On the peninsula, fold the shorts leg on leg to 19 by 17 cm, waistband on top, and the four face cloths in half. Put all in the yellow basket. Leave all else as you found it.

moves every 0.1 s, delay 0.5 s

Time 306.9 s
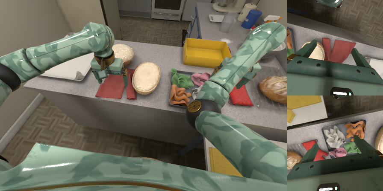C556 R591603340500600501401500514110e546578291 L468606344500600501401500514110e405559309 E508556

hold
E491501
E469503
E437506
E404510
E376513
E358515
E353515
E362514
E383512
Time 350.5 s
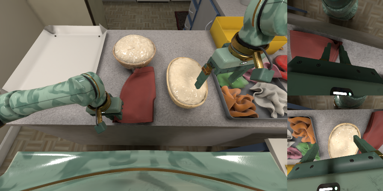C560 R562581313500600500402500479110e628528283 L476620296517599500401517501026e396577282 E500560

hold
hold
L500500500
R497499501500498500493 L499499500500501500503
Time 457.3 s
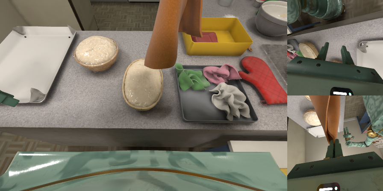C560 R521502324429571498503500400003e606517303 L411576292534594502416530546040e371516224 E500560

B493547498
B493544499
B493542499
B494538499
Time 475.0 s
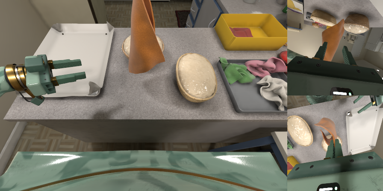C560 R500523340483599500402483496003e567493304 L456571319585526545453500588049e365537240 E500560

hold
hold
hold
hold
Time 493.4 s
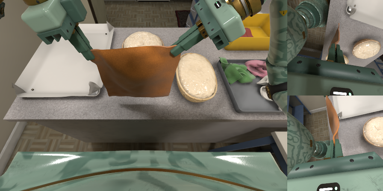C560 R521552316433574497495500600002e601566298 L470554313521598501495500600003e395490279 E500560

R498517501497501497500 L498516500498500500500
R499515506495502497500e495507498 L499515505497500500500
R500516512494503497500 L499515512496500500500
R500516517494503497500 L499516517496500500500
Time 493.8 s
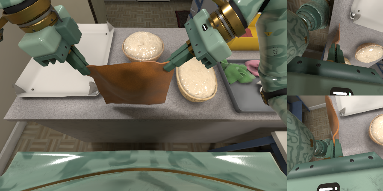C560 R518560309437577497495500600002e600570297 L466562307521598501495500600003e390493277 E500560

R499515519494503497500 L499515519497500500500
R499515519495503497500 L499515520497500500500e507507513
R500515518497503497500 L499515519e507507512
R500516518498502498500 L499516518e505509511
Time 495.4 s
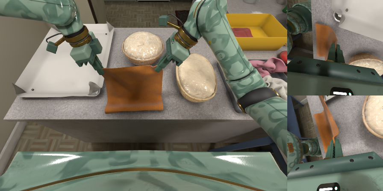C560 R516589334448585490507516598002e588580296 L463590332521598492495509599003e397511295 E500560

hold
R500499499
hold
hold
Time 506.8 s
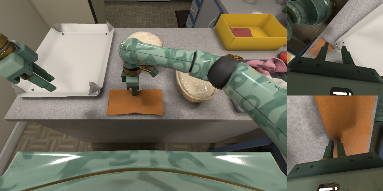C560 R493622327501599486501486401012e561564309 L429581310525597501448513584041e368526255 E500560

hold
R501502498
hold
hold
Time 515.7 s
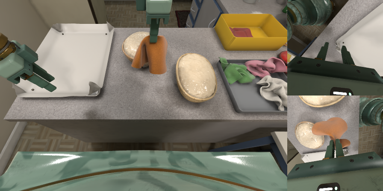C560 R511556334500600508501508400006e579518312 L429581310525597501448513584041e368526255 E500560

hold
hold
hold
hold
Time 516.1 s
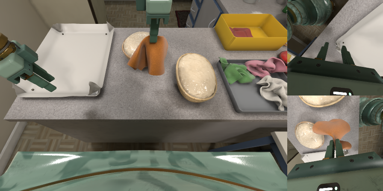C560 R511556334500600508501508400006e579518312 L429581310525597501448513584041e368526255 E500560

hold
hold
hold
hold
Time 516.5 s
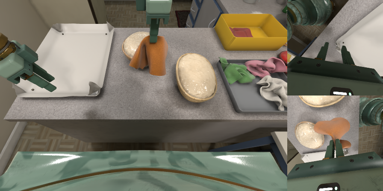C560 R511556334500600508501508400006e579518312 L429581310525597501448513584041e368526255 E500560

hold
hold
hold
hold
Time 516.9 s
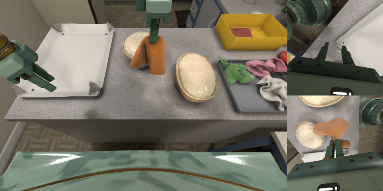C560 R511556334500600508501508400006e579518312 L429581310525597501448513584041e368526255 E500560

hold
hold
hold
hold
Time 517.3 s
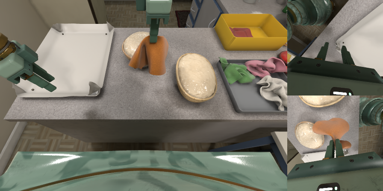C560 R511556334500600508501508400006e579518312 L429581310525597501448513584041e368526255 E500560

hold
hold
hold
R498495501 L507499503505499494500
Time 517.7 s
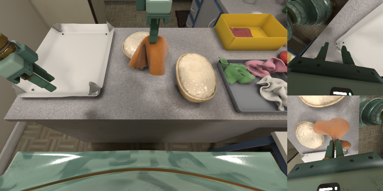C560 R511556334500600508501508400006e579518312 L429581310525597501448513584041e368526255 E500560

R496491502 L514499506509499488500
R495489502 L516498507510500486500
R496489503499500500500 L517497507511500486500
R496489504 L518497508511500485500
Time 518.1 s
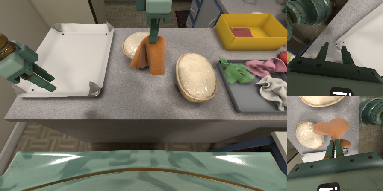C560 R511556334500600508501508400006e579518312 L429581310525597501448513584041e368526255 E500560

R496490503e491497501 L517497507511500485500
R496489503 L516497507511500485500
R496489503 L516497507511500485500
R495489503500500500500 L516496507511500486500
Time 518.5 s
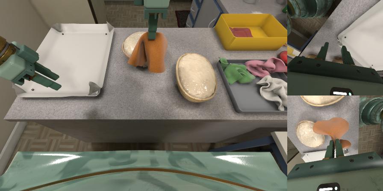C560 R509553335500600508501508400006e577516312 L433581313538592510449512585041e367529251 E500560

R495490503499500500500 L516496507511499486500
R496490503 L516495507511499485500
R496489503 L515496507511500485500
R496489503 L515496506511500485500
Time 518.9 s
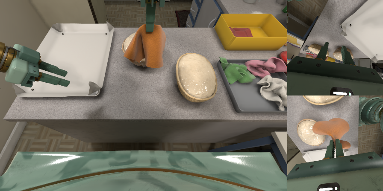C560 R507548337500600507501507400006e574513312 L440579316556580523451509587041e366533246 E500560

R496490503499500500500 L515495506511500485500
R495490503 L515495506510500486500
R496490503 L513496507510499487500
R498493502 L507498505507499491500
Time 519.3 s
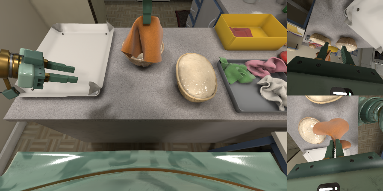C560 R505544338500600506501506400006e571510311 L447578319570562534453505588041e366535243 E500560

R499497500
hold
hold
hold
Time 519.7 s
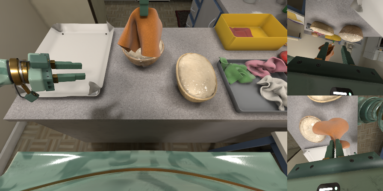C560 R503540340500600505501505400006e567507311 L454576322582540541454502589041e366536244 E500560

hold
hold
hold
hold
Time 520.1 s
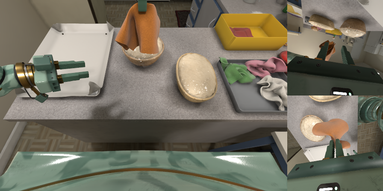C560 R503538340500600505502505400006e566506310 L456576323584531544454500589041e366536246 E500560

hold
hold
hold
hold
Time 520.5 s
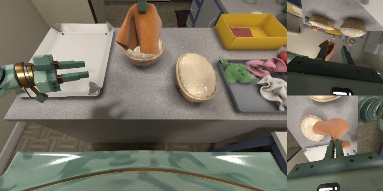C560 R503538340500600505501505400006e566506310 L456576323584531544454500589041e366536245 E500560

hold
hold
hold
hold
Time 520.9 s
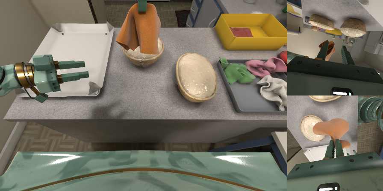C560 R503538340500600505501505400006e566506310 L456576323584531544454500589041e366536245 E500560

hold
hold
hold
hold
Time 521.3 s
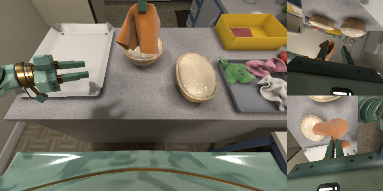C560 R503538340500600505501505400006e566506310 L456576323584531544454500589041e366536245 E500560

Le501503498
hold
L501500499
hold
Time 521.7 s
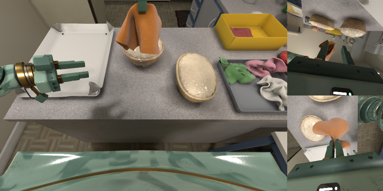C560 R503538340500600505501505400006e566506310 L456576323584531544454500589041e366536245 E500560

hold
Le501499500
Le501499500
Le501499500
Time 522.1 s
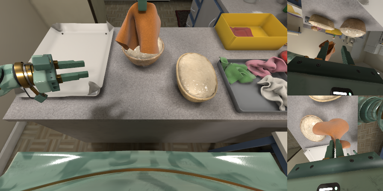C560 R503538340500600505501505400006e566506310 L456575323584531544453500589041e366536245 E500560

Le501500500
Le501501500
Le500501499
Le500501499
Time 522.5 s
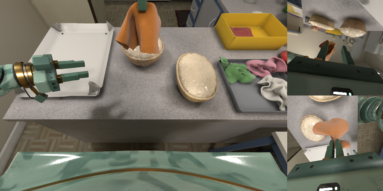C560 R503538340500600505501505400006e566506310 L456575323584531544454500589041e366536245 E500560

Le501500500
Le501500500
Le501500500
Le501501500
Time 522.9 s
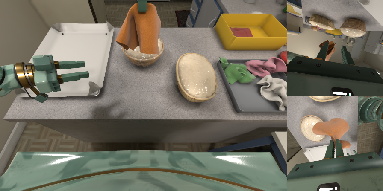C560 R503538340500600505501505400006e566506310 L456575323584531544454500589041e366536245 E500560

Le501501500
Le501525490
Le502530489
Le502535485
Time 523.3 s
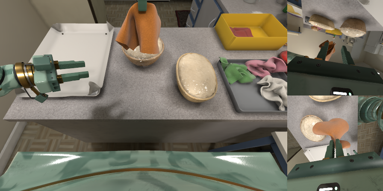C560 R503538340500600505501505400006e566506310 L456575323584531544454500589041e366536245 E500560

L494500502e504545480
R500497500 L496499508504497495500e509566478
R500494500 L497497515508497491497e517583478
R500493500 L498497522512497488500
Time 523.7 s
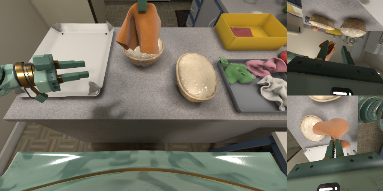C560 R503538340500600505501505400006e566506310 L456575323584531544454499589041e366537245 E500560

R500493501 L500497524513497486500
R500493501 L509496518512500487500
R501492501 L519492515512504488496
R501493500 L519493514512504489500
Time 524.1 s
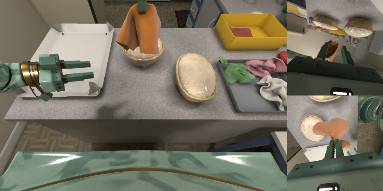C560 R503538340500600505501505400006e566506310 L461575322587530538460499592041e367545247 E500560

R500493500 L518494513512504489500
R500493500 L517494513511504489500
R500493500 L516494513511504488496
R500493500 L516494513512504488500
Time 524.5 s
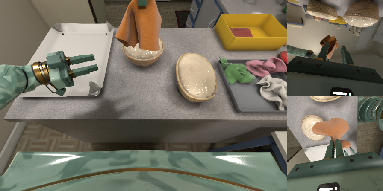C560 R503535341500600505501505400006e565504310 L464573330591507542459491591038e379577244 E500560

R500493501 L516494513511504489500
R500493501 L516494513511504489500
R500493500 L515495512511504490500e541513520
R501495500 L510496507507503493500e530508513
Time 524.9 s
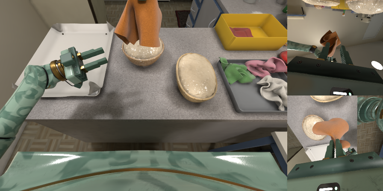C560 R503532341500600505501505400006e564502309 L471571336593486535463482591034e394593250 E500560

L505498502
R500499499
hold
hold
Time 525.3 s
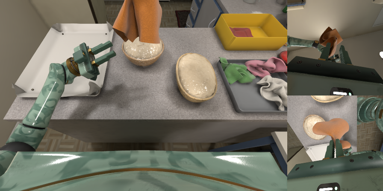C560 R503529341500600505502505400006e563500308 L478569342590465525465473590030e410601259 E500560

hold
hold
hold
hold
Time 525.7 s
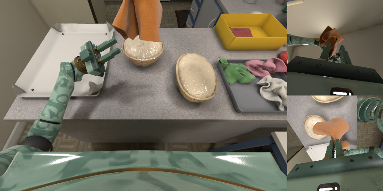C560 R503528342500600505501505400006e563500307 L481568344589458520466469589030e418603262 E500560

hold
hold
hold
hold
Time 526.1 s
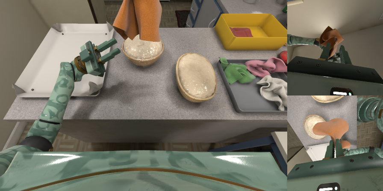C560 R503528342500600505501505400006e563499307 L481568343589458520466469589030e418603262 E500560

hold
L500499500
hold
hold
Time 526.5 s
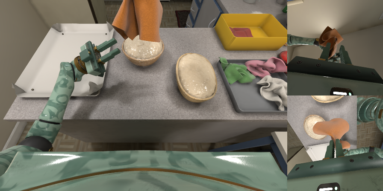C560 R503528342500600505501505400006e563499307 L480568343589458520466469589030e418603262 E500560

hold
hold
hold
hold
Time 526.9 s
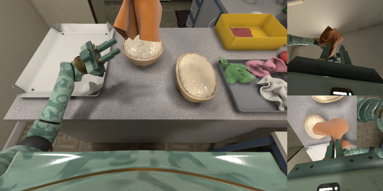C560 R503528342500600505501505400006e563500307 L480568344589458520466469589030e418603262 E500560

hold
L510493500500500500497e509503502
L519487501e518504505
L522485501e517503506
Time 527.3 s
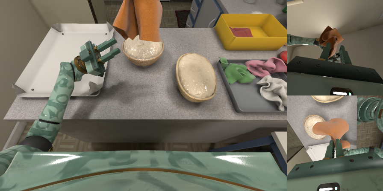C560 R503528342500600505501505400006e563500307 L480568344589458520466469589030e418603262 E500560

L518487501500500501497
L512491501
L508494500
hold
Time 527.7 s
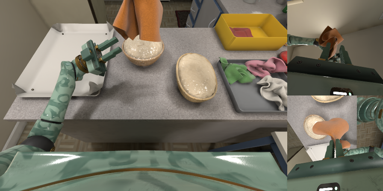C560 R503528341500600505501505400006e563499307 L483566344589458520466469589027e419603263 E500560

hold
L500499500
L500499500500500500488
hold
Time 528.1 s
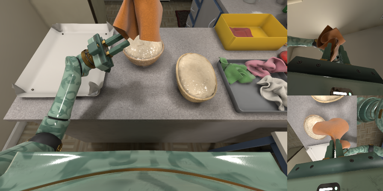C560 R503528342500600505501505400006e563499307 L490561345589459520466469589024e424604265 E500560

hold
hold
L500500499500500500494
L500500499500500500494
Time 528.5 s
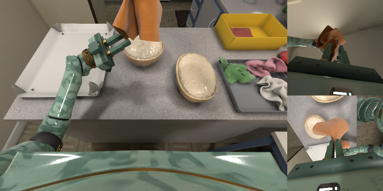C560 R503528342500600505501505400006e563499307 L490561345589459520466469589024e425604266 E500560

hold
hold
hold
hold
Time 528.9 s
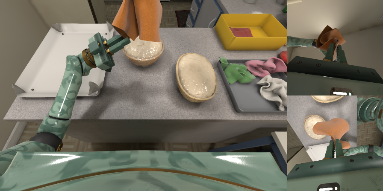C560 R503528342500600505501505400006e563499307 L491561345589459520466469589004e425604266 E500560

hold
hold
hold
hold
